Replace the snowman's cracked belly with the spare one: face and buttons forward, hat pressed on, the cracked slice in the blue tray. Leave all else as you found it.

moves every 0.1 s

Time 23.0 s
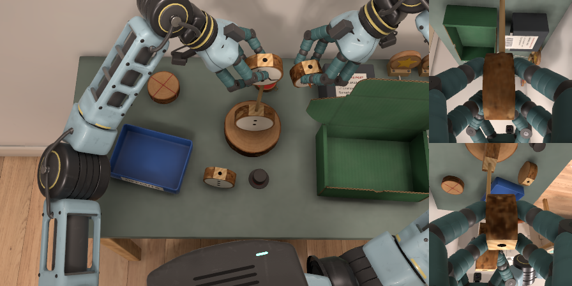C569 R542668352446583487525501403019t519483630i519518631m481518631r481483630e608644296 L515668352565576500500500600019t519516631i519481631m481482631r481517631e440670303

L455524486500506499500
L450539484500506500500
L449546483500505500500e457547488
L449549482500505500500
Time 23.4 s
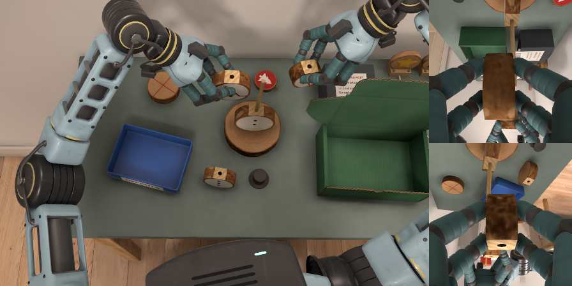C569 R541668352446583487525500403019t519483630i519518631m481518631r481483630e608645296 L500678348566575496506500600019t519516631i519481631m481482631r481517631e426682301

L450551482500505500500m501541472r501460472
L450551482499505501500
L450551482499505501500
L449551482499506501500
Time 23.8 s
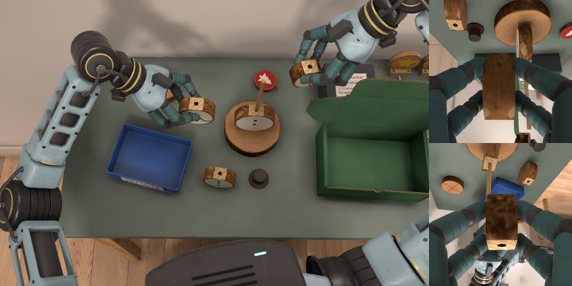C569 R541668352446583487525501403019t519483630i519518631m481518631r481483630e608645296 L483694343566575493511500599019t519516631i519481631m481482631r481517631e412695293

L449550481500507501500
L449548481500508500500
L451545481500509500500
L459540482499511500500
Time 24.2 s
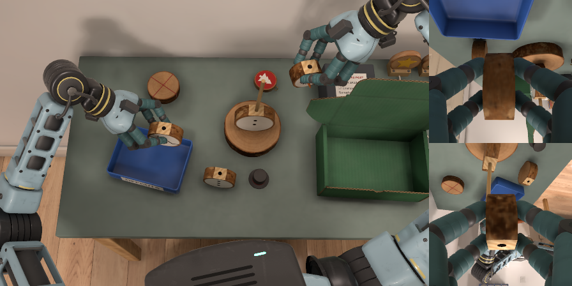C569 R541668352446583487525501403019t519483630i519518631m481518631r481483630e608645296 L467710337565575488519499598019t519516631i519481631m481482631r481517631e402704282

L470533485499511501500e485504483
L482521490500508501500e490498491
L492510495500505501500
hold
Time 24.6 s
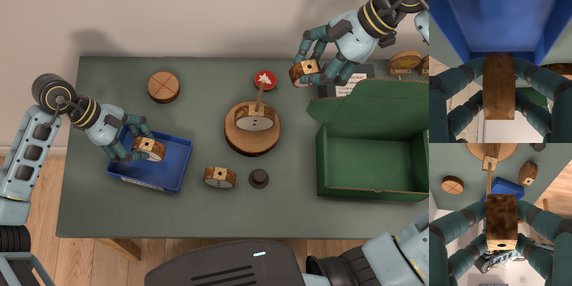C569 R541668352446583487525501403019t519483630i519518631m481518631r481483630e608644296 L459719333563575481528500596019t519516631i519481631m481482631r481517631e398705277

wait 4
L500500499
hold
hold
L501510499
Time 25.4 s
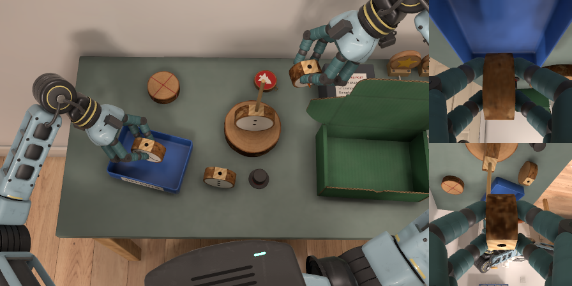C569 R541668352446583487525501403019t519483630i519518631m481518631r481483630e608644296 L459719333563575481529500596019t519516631i519481631m481482631r481517631e398705277

L502521499501499500500
L502529499
Rt500526487i500458471r500537477 L501530499
L500526499
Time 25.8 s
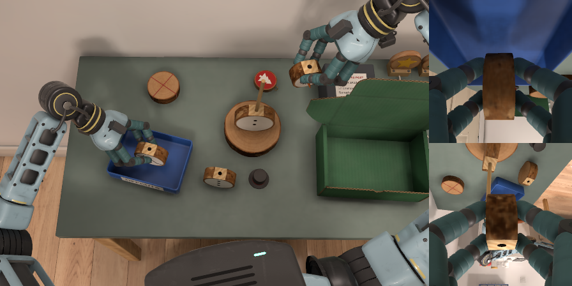C569 R541668352446583487525501403019t519483630i519518631m481518631r481483630e608644296 L460727333563575481529500596019t519516631i519481631m481482631r481517631e398708275

L500520499
L500512499
hold
hold
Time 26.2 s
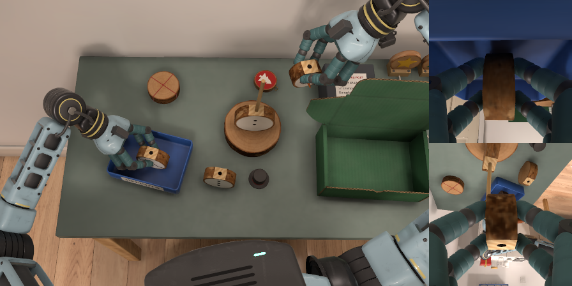C569 R541668352446583487525501403019t519483630i519518631m481518631r481483630e608644296 L460732333563575482528500596019t519516631i519481631m481482631r481517631e398710274

hold
hold
L500499499
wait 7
Lt500482493i501532483m501531483r501469483
Lt500495499i500510497m500510497r500490497
Lt500501500i500499500m500499500r500501500
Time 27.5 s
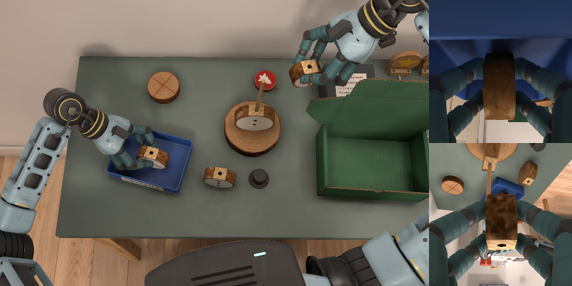C569 R541668352446583487525501403019t519483630i519518631m481518631r481483630e608644296 L460732333563576482528500596020t519517631i519481631m481482631r481518631e398709274

Lt500503500i500497500m500497500r500503500
Lt500506500i500495500m500495500r500505500
Lt500509500i500492500m500492500r500507500
Li500494500
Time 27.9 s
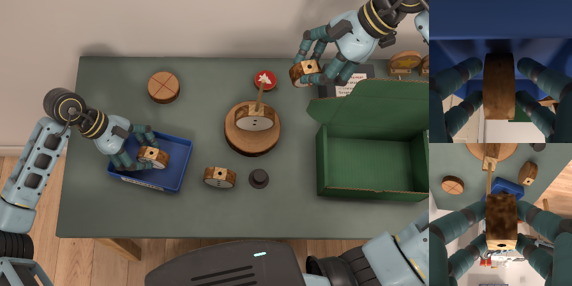C569 R541668352446583487525501403019t519483630i519518631m481518631r481483630e608644296 L460732333563576482528500596034t519525632i519474631m481475631r481524631e398709274

Lt500503500i500498500m500497500
hold
Lm500501500
L499497499t500504500i500496500m500496500r500505500
L496485500i500496500
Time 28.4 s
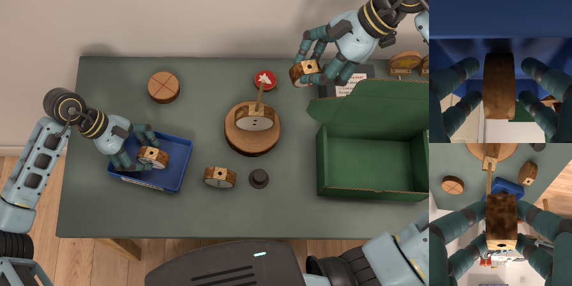C569 R541668352446583487525501403019t519483630i519518631m481518631r481483630e608644296 L460732333563575482528500596040t519528632i519472631m481472631r481528631e398709274

L494472501
L500459499501498502500
L512456495501496504500
L532464490501495505500
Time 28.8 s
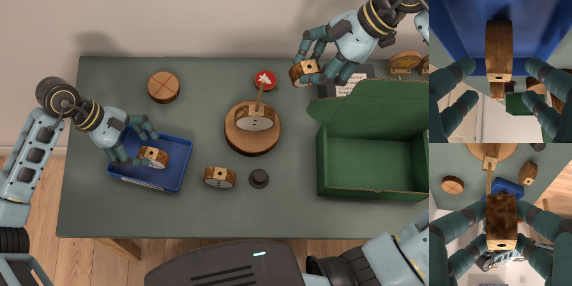C569 R541668352446583487525501403019t519483630i519518631m481518631r481483630e608644296 L461719333561577484526499597045t519530631i519470631m481469631r481531631e397705276

L549477485501494505500
L559493482501494504500
L559503480501494504500
L551511478500495503500
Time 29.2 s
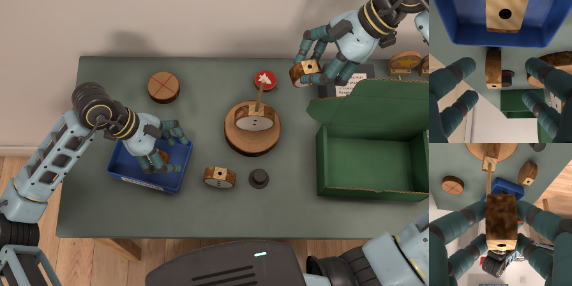C569 R541668352446583487525501403019t519483630i519518631m481518631r481483630e608644296 L477717329558581488520500598045t519530631i519470631m481469631r481531631e401705281

L540513480500496502500
L524510486
hold
L503502497
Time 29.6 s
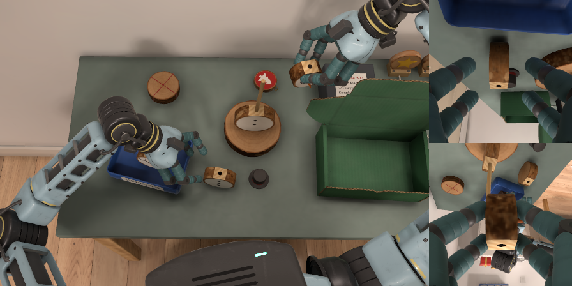C569 R541668352446583487525501403019t519483630i519518631m481518631r481483630e608644296 L487720324557582490516500599045t519530631i519470631m481469631r481531631e404707282

hold
hold
L501501498
L507507497501501500500
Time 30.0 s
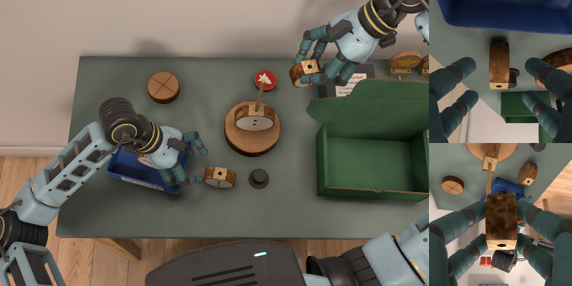C569 R541668352446583487525501403019t519483630i519518631m481518631r481483630e608644296 L488721324557582490517500599045t519530631i519470631m481469631r481531631e404707282

L515515495
L521520495
L523520494500501500500
L520517495
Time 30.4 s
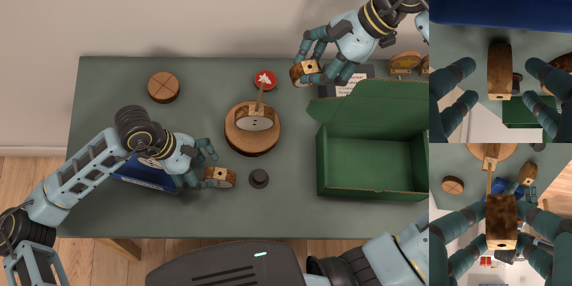C569 R541668352446583487525501403019t519483630i519518631m481518631r481483630e608644296 L493726322557582490518500598045t519530631i519470631m481469631r481531631e407710283

L515513496
L509508497
hold
hold
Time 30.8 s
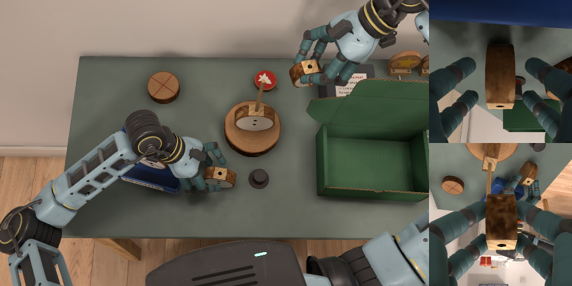C569 R541668352446583487525501403019t519483630i519518631m481518631r481483630e608644296 L497729322556582490518500598045t519530631i519470631m481469631r481531631e409711284

Lt500494500i500505500m500505500r500495500
hold
Li500505500m500505500r500494500
Lt500494500i500505500m500505500r500494500
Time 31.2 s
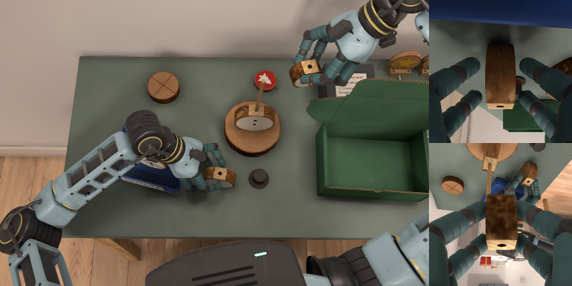C569 R541668352446583487525501403019t519483630i519518631m481518631r481483630e608644296 L498730322556582490518500598035t519525631i519474631m481474631r481526631e409711284

Lt500494500i500505500m500505500r500494500
Lt500494500i500505500m500505500r500494500
Lt500494500i500505500m500505500r500494500
Lt500494500i500505500m500505500r500494500
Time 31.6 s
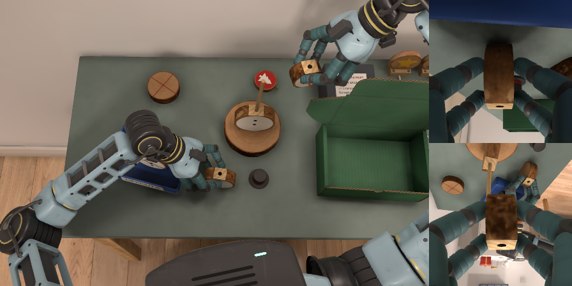C569 R541668352446583487525501403019t519483630i519518631m481518631r481483630e608644296 L498730322556582490518500598024t519518632i519478631m481479631r481520631e409711284

Lt500499500i500501500m500505500r500494500
Lt500494497i500509497m500508497r500492497
Lt500483492i500526489m500524490r500476489
Lt500473486i500539478m500538478r500463477
Lt500471484i500542473m500541474r500460473
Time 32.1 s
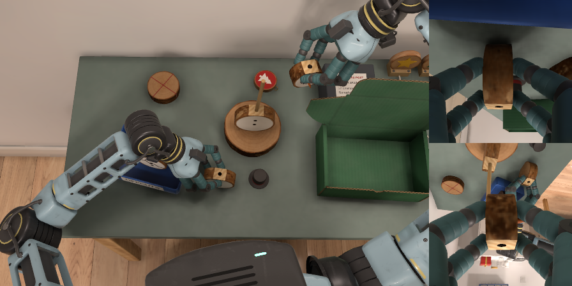C569 R541668352446583487525501403019t519483630i519518631m481518631r481483630e608644296 L498730322556582490518500598020t519516630i519480631m481481631r481517631e409711284

Ri500458470m500460474r500537478 Lt500472485r500461474
Lt500473485
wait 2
L499487499
L500474500
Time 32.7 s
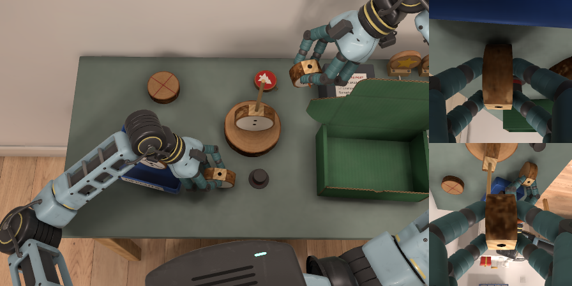C569 R541668352446583487525501403019t519483630i519518631m481518631r481483630e608644296 L498730322556582490518500598019t519515630i519480631m481481631r481516631e409711284

L505459505500498500500
L510450511500496500500
L515444517500494500500
L517441521500494500500e527469527
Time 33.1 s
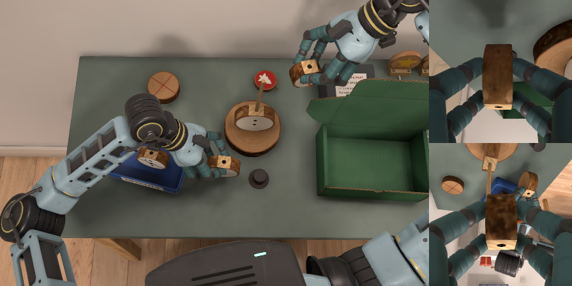C569 R541668352446583487525501403019t519483630i519518631m481518631r481483630e608644296 L500714325557582492514500599019t519515630i519480631m481481631r481516631e413704290

L517439523501495500500
L515437523501495499500
L512436522501495499500
L509436522501494499500
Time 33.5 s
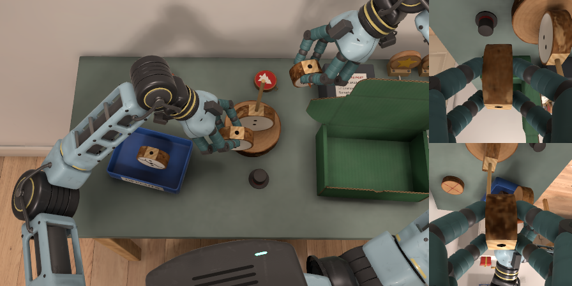C569 R541668352446583487525501403019t519483630i519518631m481518631r481483630e608644296 L506694333557582495509500600019t519515630i519480631m481481631r481516631e423691298

L508436523500494499500
L509437525500495500500
L514442529501495500500
L520450533501495500500
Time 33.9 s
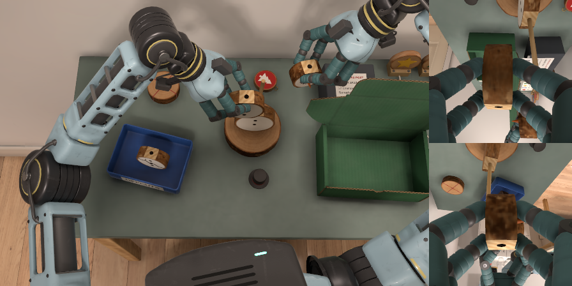C569 R541668352446583487525501403019t519483630i519518631m481518631r481483630e608644296 L508676341557582498504500600019t519515630i519480631m481481631r481516631e432674302

L524463534501495499500
L524474531501496499500
L516486521
hold
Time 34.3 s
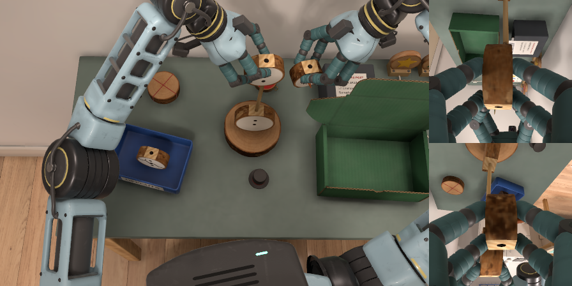C569 R542668352446583487525501403019t519483630i519518631m481518631r481483630e608644296 L517663352557582500499501600019t519515630i519480631m481481631r481516631e447660301

L502498503t500474486i500542473m500541473
hold
hold
hold
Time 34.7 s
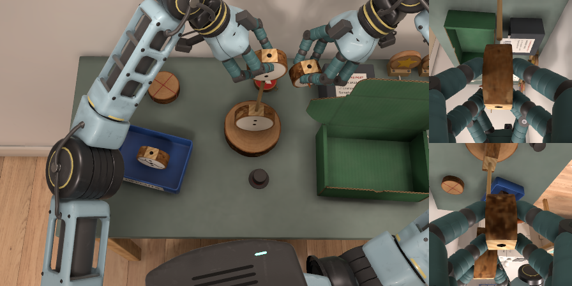C569 R541668352446583487525501403019t519483630i519518631m481518631r481483630e608644296 L517662354557582501498500600019t519515630i519480631m481481631r481516631e448659301

L499503499500502500500
L499507499499504500500
L499510498
L499512498
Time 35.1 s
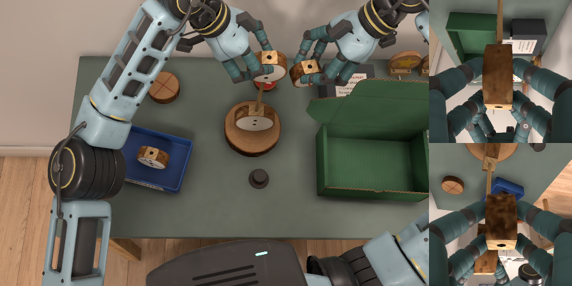C569 R541668352446583487525501403019t519483630i519518631m481518631r481483630e608644296 L517664354557582499501500600019t519515630i519480631m481481631r481516631e449660301

L499512498500501499500
L498510498
L499509498
L499508499
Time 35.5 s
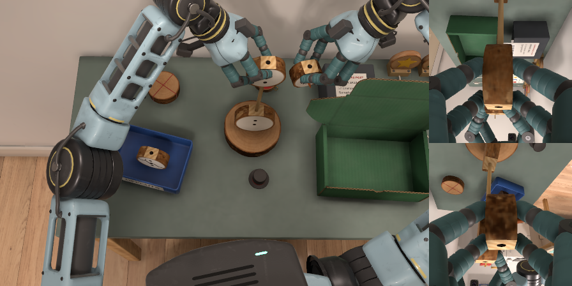C569 R541668352446583487525501403019t519483630i519518631m481518631r481483630e608644296 L517668354558581498502501600019t519515630i519480631m481481631r481516631e447664302

L499505499
hold
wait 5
L498499498
hold
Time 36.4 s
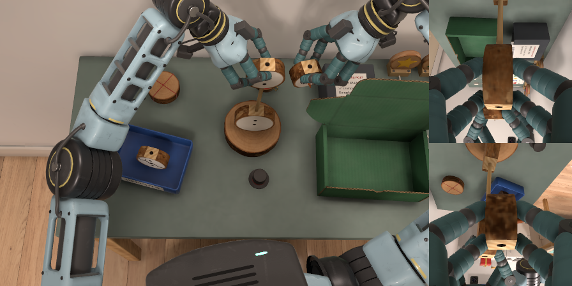C569 R541668352446583487525501403019t519483630i519518631m481518631r481483630e608644296 L517670354558581498502501600019t519515630i519480631m481481631r481516631e446665302

hold
hold
L499511498
L499522498
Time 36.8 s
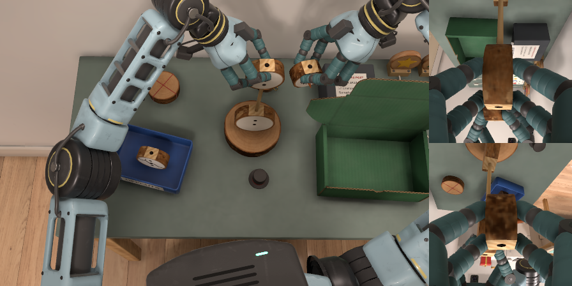C569 R541668352446583487525501403019t519483630i519518631m481518631r481483630e608644296 L517670354558581498502501600019t519515630i519480631m481481631r481516631e446665302

L499531498t500474487m500541472
L498534499
L499535498
R499499498 L499536498e494527502
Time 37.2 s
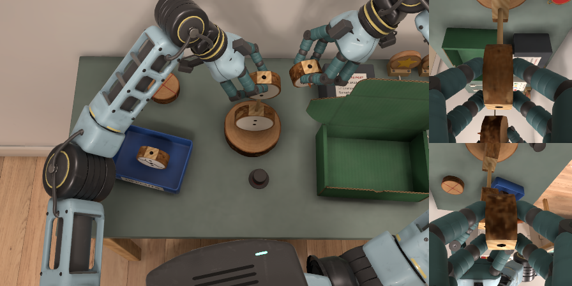C569 R541668352446583487525501403019t519483630i519518631m481518631r481483630e608644296 L517683354558581498502500600019t519515630i519480631m481481631r481516631e442673303

L499535498
L499535499
L499534499
L499532499
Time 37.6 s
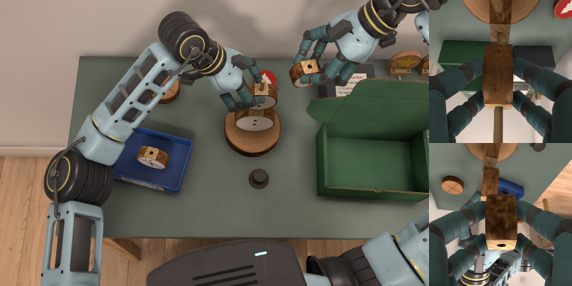C569 R541668352446583487525501403019t519483630i519518631m481518631r481483630e608645296 L517693354558581498502501600019t519515630i519480631m481481631r481516631e439682303

L499526498
L499519498
hold
L499504499
